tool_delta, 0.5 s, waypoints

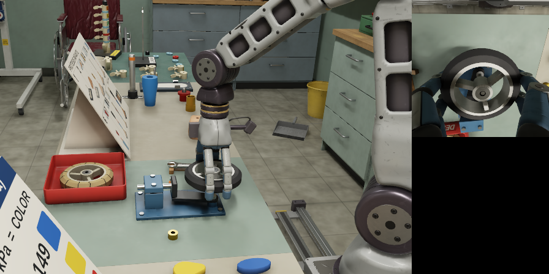R 34 480 878, 1 100 -7, 17 -7 -98, 108, tips 19 -60 147, 18 64 146, -18 64 147, -18 -54 147. Camera 551, 2 39 92, 100 -4 0

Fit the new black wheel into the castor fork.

R501501502500501486485t500527503i501452499m501452500r501540498
